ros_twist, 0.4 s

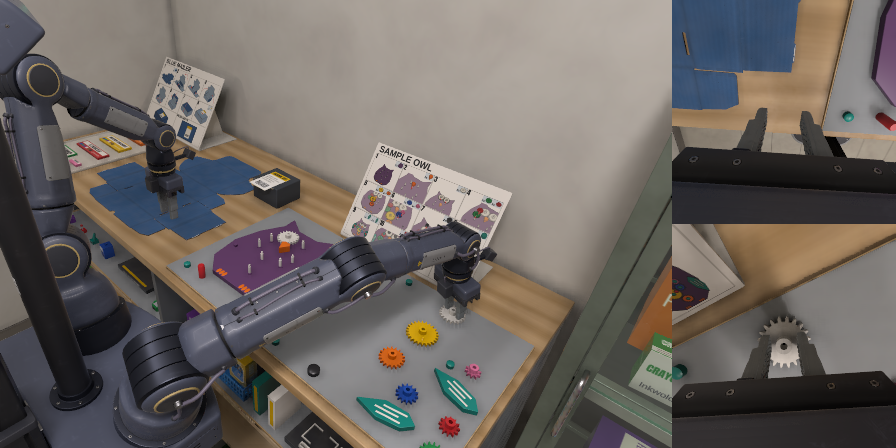R 700 -398 32, 19 -7 -98, -34 -94 0, 30. L 375 331 112, 0 0 -100, 0 -100 0, 38. Base. Camera -141 -694 799, 65 53 -55, 67 -74 7

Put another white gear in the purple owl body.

right_twist: {linear: {x: 0.000, y: -0.001, z: 0.000}, angular: {x: 0.00, y: 0.00, z: 0.00}}
right_gripper: {position: 0.000}
left_twist: {linear: {x: 0.000, y: 0.000, z: 0.000}, angular: {x: 0.00, y: 0.00, z: 0.00}}
left_gripper: {position: 0.038}
cmd_vel: {linear: {x: 0.000, y: 0.000}, angular: {z: 0.000}}
